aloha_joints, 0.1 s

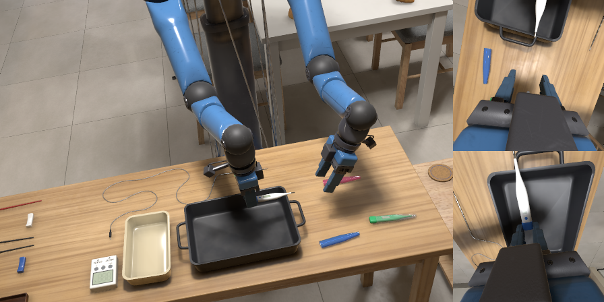R joints -9 45 67 3 -111 -81, 661 -111 110, 0 4 -100, 100 2 0, 20. L joints -2 41 69 26 -107 -79, 659 103 107, 0 -42 -91, -100 0 0, 52. Torso joints 670. Base. Camera 1613 -241 1190, -73 7 -68, 21 97 -13
[-0.034, 0.721, 1.199, 0.453, -1.868, -1.387, 0.56, -0.160, 0.778, 1.168, 0.049, -1.942, -1.417, 0.21, 0.670, 0.000, 0.000, 0.000]

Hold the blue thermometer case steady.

[-0.034, 0.724, 1.192, 0.452, -1.866, -1.389, 0.56, -0.160, 0.780, 1.163, 0.049, -1.939, -1.418, 0.00, 0.670, 0.026, -0.001, 0.010]
